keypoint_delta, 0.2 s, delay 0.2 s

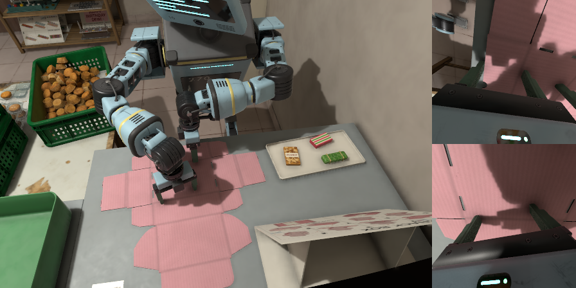R -143 793 464, 0 100 0, 90 0 43, 104. L -102 791 643, 1 100 -6, 19 -6 -98, 81. Base. Camera 808, -2 76 65, 100 2 0

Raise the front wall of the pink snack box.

R504512501489495496497503500 L499504504500499501501501492 B500500500
